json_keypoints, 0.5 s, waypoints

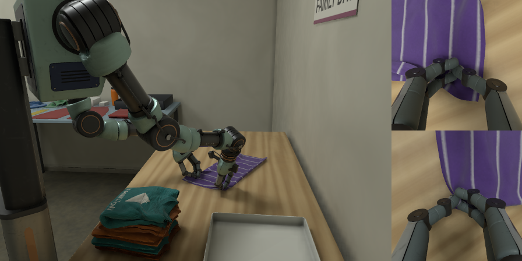R 555 -51 21, 8 38 -92, 92 33 22, 0, tips 0 -4 144, 12 5 146, -12 7 146. L 524 91 18, 34 -37 -86, -92 -33 -22, 0, tips 0 2 141, 12 -5 144, -12 -6 144. Base. Camera -111 -921 565, 52 81 -28, 84 -54 -3
{"right": {"points": [545.6, -95.8, 132.2, 546.3, -54.1, 19.2, 564.7, -47.4, 23.6], "thumb": [0.0, -4.3, 143.9], "index": [11.5, 5.4, 145.8], "middle": [-11.5, 7.1, 146.2]}, "left": {"points": [482.9, 135.1, 122.0, 514.5, 87.3, 16.1, 532.8, 94.0, 20.4], "thumb": [0.0, 2.2, 141.1], "index": [11.5, -5.4, 143.7], "middle": [-11.5, -5.8, 143.7]}, "base": [0.0, 0.0, 0.000]}

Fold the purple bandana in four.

{"right": {"points": [545.7, -95.9, 132.1, 546.4, -54.1, 19.1, 564.7, -47.5, 23.5], "thumb": [0.0, 3.2, 140.6], "index": [11.5, -1.7, 142.6], "middle": [-11.5, -1.9, 142.2]}, "left": {"points": [480.8, 134.0, 120.2, 512.4, 86.2, 14.3, 530.7, 92.9, 18.6], "thumb": [0.0, -12.5, 132.8], "index": [11.5, 7.0, 137.6], "middle": [-11.5, 7.7, 137.6]}, "base": [0.0, 0.1, 0.000]}
